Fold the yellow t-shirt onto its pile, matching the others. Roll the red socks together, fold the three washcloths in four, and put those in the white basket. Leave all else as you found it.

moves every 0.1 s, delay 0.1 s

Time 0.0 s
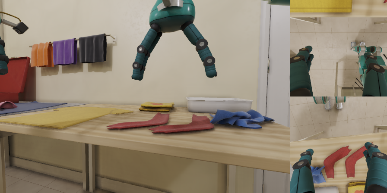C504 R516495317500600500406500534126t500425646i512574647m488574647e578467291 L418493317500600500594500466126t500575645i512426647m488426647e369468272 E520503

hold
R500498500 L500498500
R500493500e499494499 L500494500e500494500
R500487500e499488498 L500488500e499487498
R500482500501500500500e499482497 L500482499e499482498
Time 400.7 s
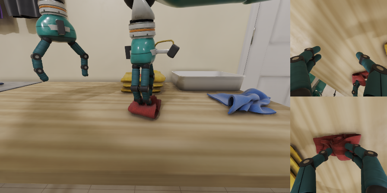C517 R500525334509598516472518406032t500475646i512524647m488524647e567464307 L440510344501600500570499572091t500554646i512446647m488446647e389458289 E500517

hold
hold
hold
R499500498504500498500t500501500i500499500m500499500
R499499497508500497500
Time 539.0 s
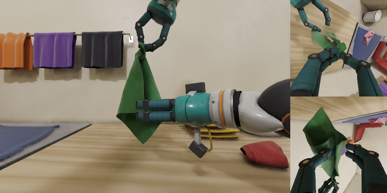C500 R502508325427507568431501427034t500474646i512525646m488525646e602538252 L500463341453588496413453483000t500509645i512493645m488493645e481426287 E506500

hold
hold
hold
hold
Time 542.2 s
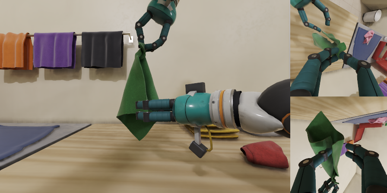C500 R502508325427507568431501427034t500474646i512525646m488525646e602538252 L500463341453588496413453483000t500509645i512493645m488493645e481426287 E506500

hold
hold
hold
hold
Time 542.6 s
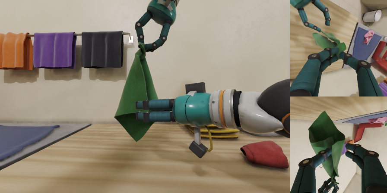C500 R502508325427507568431501427034t500474646i512525646m488525646e602538252 L500463341453588496413453483000t500509645i512493645m488493645e481426287 E506500

hold
Re511488507
Re521475515
Re522470517
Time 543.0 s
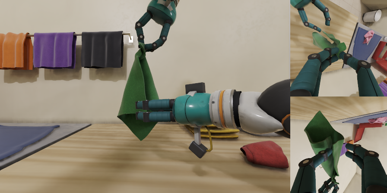C500 R502508325427507569431501427034t500474646i512525646m488525646e604536253 L500463341453588496413453483000t500509645i512493645m488493645e481426287 E506500

R500499500e519469517
Re517468516
Re515468516
Re512468516
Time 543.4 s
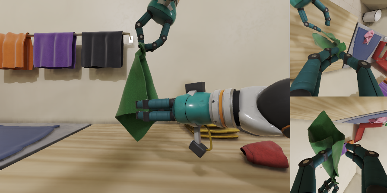C500 R502508325427507569431501427034t500474646i512525646m488525646e613523261 L500463341453588496413453483000t500509645i512493645m488493645e481425287 E506500

R500500500500500500500e510468515
R500499500e508467515
Re506467515
Re504467515
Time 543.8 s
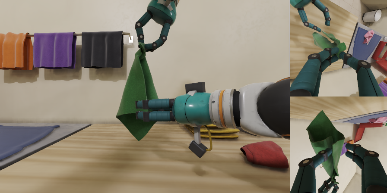C500 R502508325428507569431501427034t500474646i512525646m488525646e617510267 L500463341453588496413453483000t500509645i512493645m488493645e481426287 E506500

Re502473512
hold
R500500500500500500500
hold
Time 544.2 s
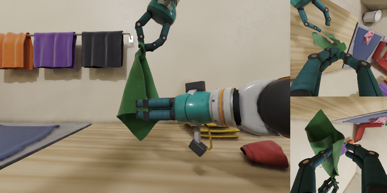C500 R503509326428507569430501428034t500474646i512525646m488525646e618499271 L500463342453588496413453485000t500509645i512493645m488493645e481426288 E506500

hold
hold
hold
hold
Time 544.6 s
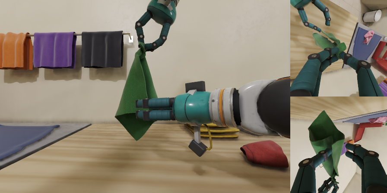C500 R502508325427507568431501427034t500474646i512525646m488525646e618499272 L500462341453588496413453483000t500509645i512493645m488493645e481426287 E506500

hold
hold
hold
hold
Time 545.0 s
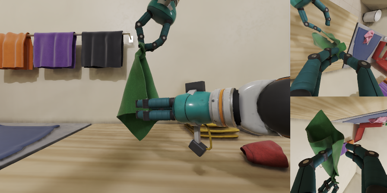C500 R502508325427507568431501427034t500474646i512525646m488525646e618499272 L500462341453588496413453483000t500509645i512493645m488493645e481426287 E506500

hold
hold
hold
hold
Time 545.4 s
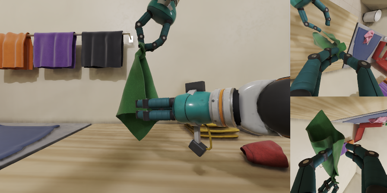C500 R502508325427507568431501427034t500474646i512525646m488525646e618499272 L500462341453588496413453483000t500509645i512493645m488493645e481426287 E506500

hold
hold
hold
hold
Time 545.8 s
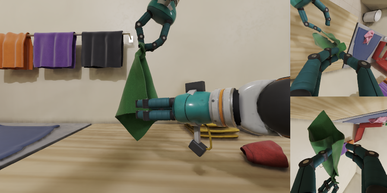C500 R502508325427507568431501427034t500474646i512525646m488525646e618499272 L500462341453588496413453483000t500509645i512493645m488493645e481426287 E506500

hold
hold
hold
hold
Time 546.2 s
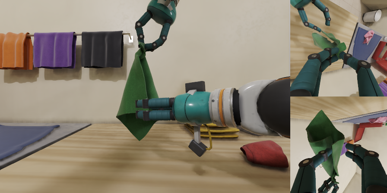C500 R502508325427507568431501427034t500474646i512525646m488525646e618499272 L500462341453588496413453483000t500509645i512493645m488493645e481426287 E506500

hold
hold
hold
hold
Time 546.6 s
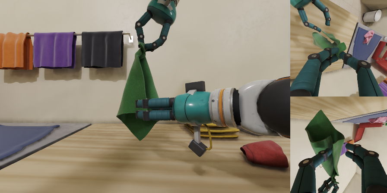C500 R502508325427507568431501427034t500474646i512525646m488525646e618499272 L500462341453588496413453483000t500509645i512493645m488493645e481426287 E506500

hold
hold
hold
hold
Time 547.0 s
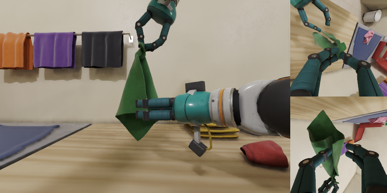C500 R502508325427507568431501427034t500474646i512525646m488525646e618499272 L500462341453588496413453483000t500509645i512493645m488493645e481426287 E506500

hold
hold
hold
hold
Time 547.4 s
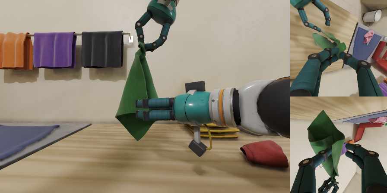C500 R502508325427507568431501427034t500474646i512525646m488525646e618499272 L500462341453588496413453483000t500509645i512493645m488493645e481426287 E506500

hold
hold
hold
hold
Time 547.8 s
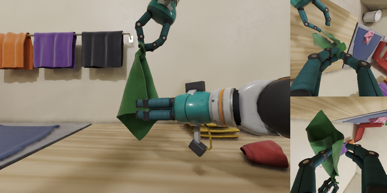C500 R502508325427507568431501427034t500474646i512525646m488525646e618499272 L500462341453588496413453483000t500509645i512493645m488493645e481426287 E506500

hold
hold
hold
hold
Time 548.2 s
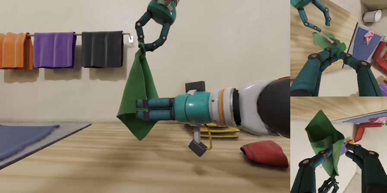C500 R502508325427507568431501427034t500474646i512525646m488525646e618499272 L500462341453588496413453483000t500509645i512493645m488493645e481426287 E506500

hold
hold
hold
hold
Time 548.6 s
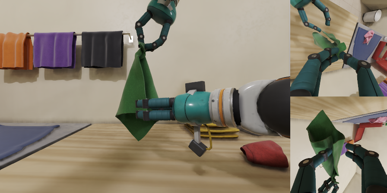C500 R502508325427507568431501427034t500474646i512525646m488525646e618499272 L500462341453588496413453483000t500509645i512493645m488493645e481426287 E506500

R499499504
R498498508
R496498509
R496499508e495496506
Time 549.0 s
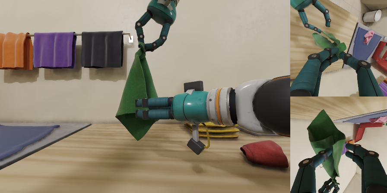C500 R502508327428507569431501427034t500474646i512525646m488525646e618499273 L500462341453588496413453483000t500509645i512493645m488493645e481426287 E506500

R495499507
R495499505
R494499505
R494498506
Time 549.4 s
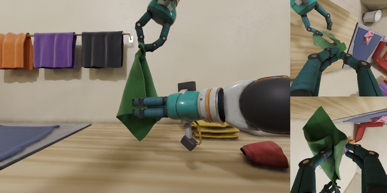C500 R500508330427507568431501427034t500474646i512525646m488525646e615498275 L500463341453588496413453484000t500509645i512493645m488493645e481426287 E506500

R494499506
R495499505t500503500i500497500m500497500
R496499502t500503499i500499500m500498500
R498500499t500507498i500496499m500495499
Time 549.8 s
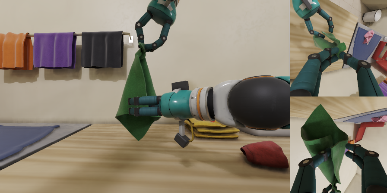C500 R497507332427507568431501427033t500475646i512525646m488525646e613498278 L500463341453588496413453484000t500509645i512493645m488493645e481426287 E506500

R499500498t500505500i500496500m500495500
R499500498t500508500i500492500m500492500
R498500498t500499500i500500501m500500501
R498500498t500504499i500496499m500496499
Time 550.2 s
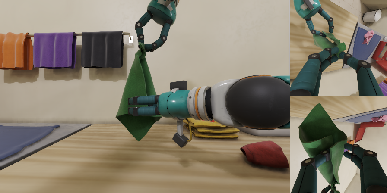C500 R496507332427507568431501427021t500481645i512520646m488519646e612498278 L500463341453588496413453483000t500509645i512493645m488493645e481426287 E506500

R498500499t500503500i500496500m500495500
R499500499t500503501m500495500
R499500499t500502501i500497501
Rt500503500i500496500m500495500
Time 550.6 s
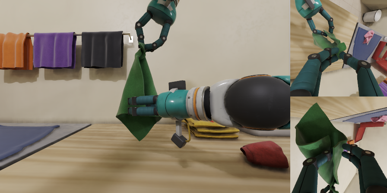C500 R496507331427507568431501427013t500485645i512516646m488514646e612499279 L500463341453588496413453483000t500509645i512493645m488493645e481426287 E506500

Rt500504500i500496500m500495500
Rt500504500i500495500m500495500
Rt500504500i500496500m500495500
Rt500504500i500495500m500495500
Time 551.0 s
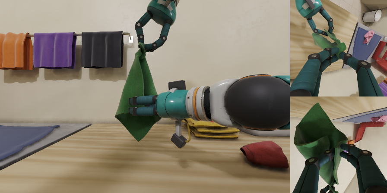C500 R496507331427507568431501427006t500488645i512512646m488510647e612499279 L500463341453588496413453483000t500509645i512493645m488493645e481426287 E506500

Rt500504500i500495500m500495500
Rt500504500i500495500m500495500
Rt500505500i500495500m500494500
Rt500506499i500494499m500494499
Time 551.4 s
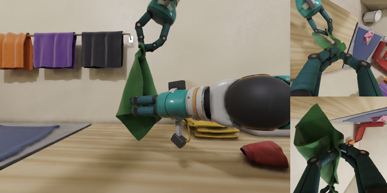C500 R496507331427507568431501427000t500491646i512508647m488506648e612499279 L500463341453588496413453483000t500509645i512493645m488493645e481426287 E506500

Rt500502499i500493499
Rt500506497i500495498m500494497
Rt500512495i500491496m500489495
Rt500518492i500488494m500486493
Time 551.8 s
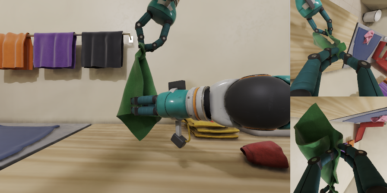C500 R496507331427507568431501427000t500490647i512506648m488505648e612499279 L500463341453588496413453483000t500509645i512493645m488493645e481426287 E506500

Rt500519490i500487493m500485492
Rt500519491
Rt500518491m500485493
hold
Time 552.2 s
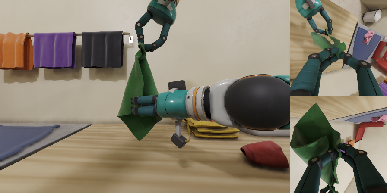C500 R496507331427507568431501427000t500492646i512506647m488504648e612499279 L500463341453588496413453483000t500509645i512493645m488493645e481426287 E506500

hold
hold
hold
hold
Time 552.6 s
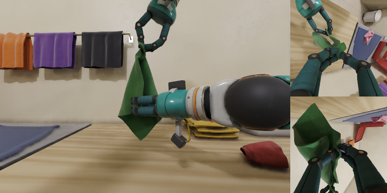C500 R496507331427507568431501427000t500492646i512506647m488504648e612499279 L500463341453588496413453483000t500509645i512493645m488493645e481426287 E506500

hold
hold
hold
hold
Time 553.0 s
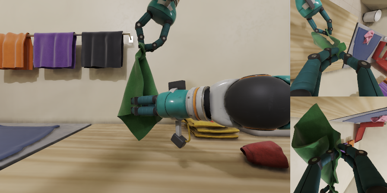C500 R496507331427507568431501427000t500492646i512506647m488504648e612499279 L500463341453588496413453483000t500509645i512493645m488493645e481426287 E506500

hold
hold
hold
hold
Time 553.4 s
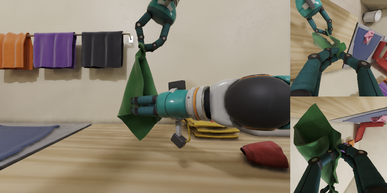C500 R496507331427507568431501427000t500492646i512506647m488504648e612499279 L500463341453588496413453483000t500509645i512493645m488493645e481426287 E506500

hold
hold
R501500501t500516492i500489495m500487494
R502500502t500510495i500494497m500494496
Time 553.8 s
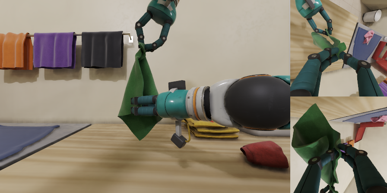C500 R496507331427507568431501427000t500492646i512506647m488504648e612499279 L500463341453588496413453483000t500509645i512493645m488493645e481426287 E506500

R503500503t500495499i500508499m500509499
R504500502t500499499i500503499m500504499
R507499496t500490499i500511499m500513499
R510499489t500485500i500515500m500516500
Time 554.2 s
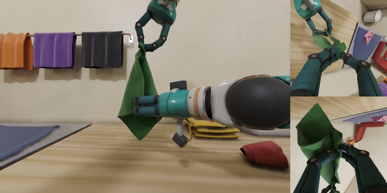C500 R497507332428507569431501427002t500490645i512509646m488508646e613499278 L500463341453588496413453483000t500509645i512493645m488493645e481426287 E506500

R512499487t500487500i500513500m500513500
R512499486
R512499486
R512499487
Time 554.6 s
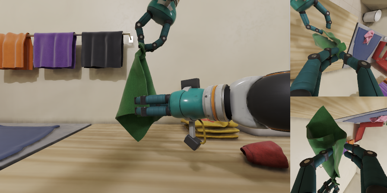C500 R502507327427507568431501427029t500476645i512522646m488522646e617498273 L500463341453588496413453483000t500509645i512493645m488493645e481426287 E506500

R512499487
R511499488
R507499493
hold
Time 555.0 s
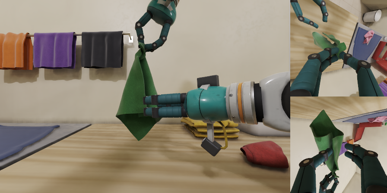C500 R507506321428507569431501427030t500476645i512523646m488523647e623496268 L500463341453588496413453483000t500509645i512493645m488493645e481426287 E506500

hold
hold
hold
hold
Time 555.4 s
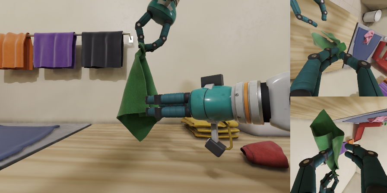C500 R508506320428507569431501427030t500476645i512523646m488523647e623496267 L500463341453588496413453483000t500509645i512493645m488493645e481426287 E506500

hold
Rt500494502i500506502m500506502
Rt500479505i500522505m500522504
Rt500464504i500537503m500534503
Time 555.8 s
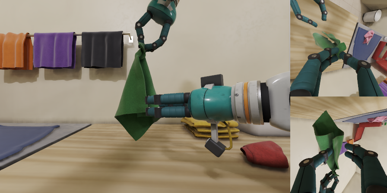C500 R508506321428507569431501427032t500475646i512524647m488524647e623496267 L500463341453588496413453483000t500509645i512493645m488493645e481426287 E506500

Rt500458499i500539499m500544498
Ri500532495
Rt500481495i500519496m500520496
Rt500490497
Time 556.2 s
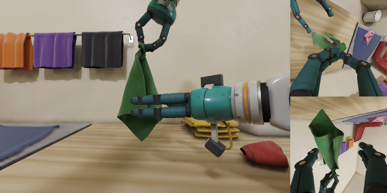C500 R508506321427507568431501427121t500431648i512568648m488569648e623496267 L500463341453588496413453484000t500509645i512493645m488493645e481426287 E506500

hold
Rt500499500
Rt500501500
hold
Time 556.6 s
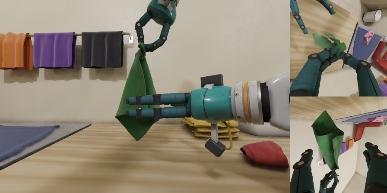C500 R507506321427507568431501427126t500424645i512574647m488573647e623496267 L500463341453588496413453484000t500509645i512493645m488493645e481426287 E506500

hold
hold
hold
hold
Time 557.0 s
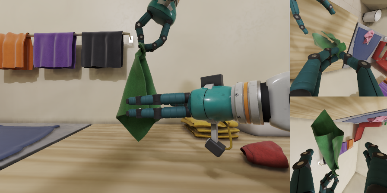C500 R508506321427507568431501427126t500425646i512574647m488573647e623496267 L500463341453588496413453483000t500509645i512493645m488493645e481426287 E506500

hold
hold
hold
hold
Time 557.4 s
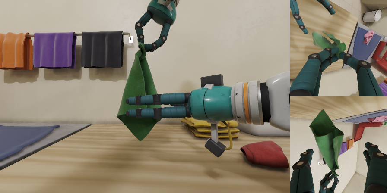C500 R508506321427507568431501427126t500425646i512574647m488573647e623496267 L500463341453588496413453483000t500509645i512493645m488493645e481426287 E506500

hold
hold
hold
hold
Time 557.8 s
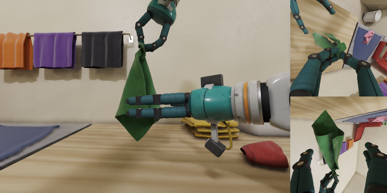C500 R508506321428507568431501427126t500425646i512574647m488573647e623496267 L500463341453588496413453483000t500509645i512493645m488493645e481426287 E506500

hold
hold
hold
hold
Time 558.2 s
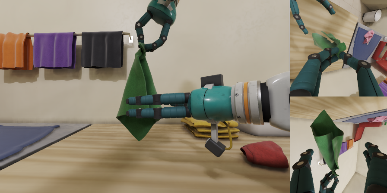C500 R508506321428507569431501427126t500425646i512574647m488573647e623496267 L500463341453588496413453483000t500509645i512493645m488493645e481426287 E506500

hold
hold
hold
hold
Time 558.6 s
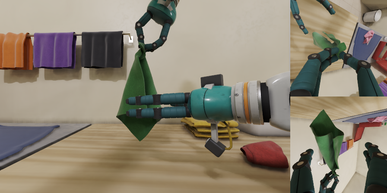C500 R508506321428507568431501427126t500425646i512574647m488573647e623496267 L500463341453588496413453483000t500509645i512493645m488493645e481426287 E506500

Rt500501500i500499500m500499500
Rt500502500
Rt500506502i500495501m500496501
Rt500504500i500496500m500497500
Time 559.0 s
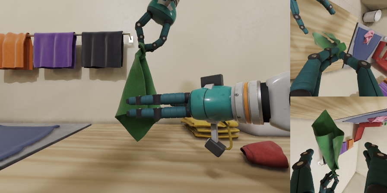C500 R508506321428507568431501427126t500426646i512573647m488573647e623496267 L500463341453588496413453483000t500509645i512493645m488493645e481426287 E506500

Rt500504501i500497501m500497501
Rt500509502i500493502m500493502
Rt500501500i500499500m500499500
Rt500504501i500496501m500497501
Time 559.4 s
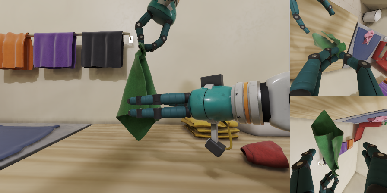C500 R508506321427507568431501427120t500432647i512569648m488569648e623496267 L500463341453588496413453483000t500509645i512493645m488493645e481426287 E506500

Rt500499498i500500498m500500498
Rt500501498i500499498
Ri500499498m500499498
Rt500501500i500499500m500499500
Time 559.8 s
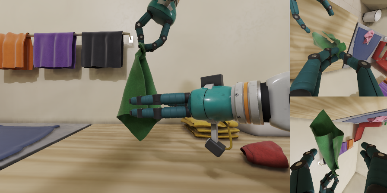C500 R508506321427507568431501427114t500435646i512565647m488566647e623496267 L500463341453588496413453483000t500509645i512493645m488493645e481426287 E506500

Rt500509502i500493502m500494502
Rt500504500i500495500m500495500
Rm500497499
Rt500499499m500499499
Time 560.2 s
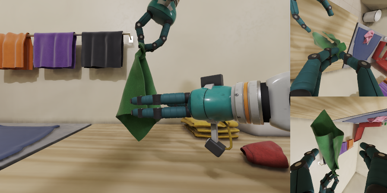C500 R508506321428507569431501427104t500440647i512561648m488562648e623496267 L500463341453588496413453483000t500509645i512493645m488493645e481426287 E506500

hold
Rt500507501i500494501m500494501
Rt500501500i500497500m500498500
Rt500506501i500494501m500494501
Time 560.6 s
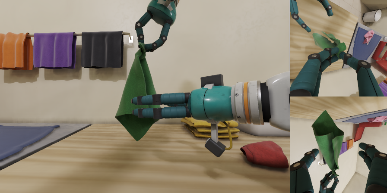C500 R508506321428507568431501427102t500440646i512559647m488560647e623496267 L500463341453588496413453483000t500509645i512493645m488493645e481426287 E506500

Rt500501499i500498499m500497499
hold
Ri500499500m500499500
Rt500508501i500493501m500494501
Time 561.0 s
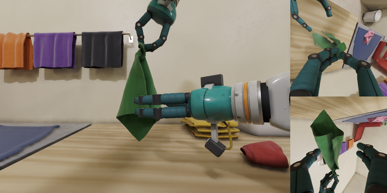C500 R508506321428507568431501427093t500444646i512554646m488554647e623496267 L500463341453588496413453483000t500509645i512493645m488493645e481426287 E506500

Rt500499500i500499500m500499500
Rt500504500i500497500m500496500
Rt500498499i500501499m500501499
Rt500504500i500496500m500498500
